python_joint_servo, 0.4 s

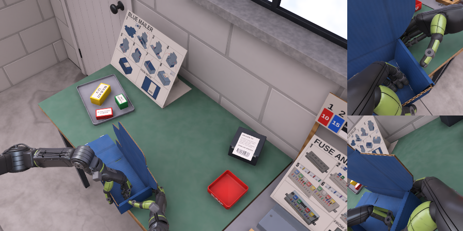R joints 31 39 -40 94 89 -40 41, 511 -67 915, -17 92 -37, 97 10 -21, 91, tips 15 -6 124, 21 100 125, 4 100 125, -13 100 122, -28 99 105. L joints 40 23 -49 105 47 -78 50, 442 -9 881, -31 -37 -88, -93 29 21, 41, tips 15 -19 124, 20 -75 125, 4 -76 125, -12 -74 121, -28 -78 109. Torso joints 434. Base. Camera 236 -542 2012, 43 47 -77, 74 -67 0
right.servo_j([0.544, 0.676, -0.701, 1.634, 1.552, -0.699, 0.715])
right.gripper.move(0.091)
right.move_thumb(0.015, -0.006, 0.124)
right.move_index(0.021, 0.100, 0.125)
right.move_middle(0.004, 0.100, 0.125)
right.move_ring(-0.013, 0.100, 0.122)
right.move_little(-0.028, 0.099, 0.105)
left.servo_j([0.696, 0.397, -0.854, 1.831, 0.822, -1.356, 0.876])
left.gripper.move(0.041)
left.move_thumb(0.015, -0.019, 0.124)
left.move_index(0.020, -0.075, 0.125)
left.move_middle(0.004, -0.076, 0.125)
left.move_ring(-0.012, -0.074, 0.121)
left.move_little(-0.028, -0.078, 0.109)
torso.move(0.434)
base.move(0.000, 0.000, 0.000)

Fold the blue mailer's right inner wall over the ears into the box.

right.servo_j([0.534, 0.678, -0.709, 1.652, 1.504, -0.668, 0.755])
right.gripper.move(0.089)
right.move_thumb(0.015, -0.006, 0.125)
right.move_index(0.021, 0.099, 0.125)
right.move_middle(0.003, 0.097, 0.125)
right.move_ring(-0.013, 0.095, 0.123)
right.move_little(-0.028, 0.100, 0.105)
left.servo_j([0.689, 0.396, -0.856, 1.812, 0.830, -1.349, 0.865])
left.move_thumb(0.015, -0.020, 0.124)
left.move_index(0.021, -0.076, 0.125)
left.move_ring(-0.015, -0.090, 0.123)
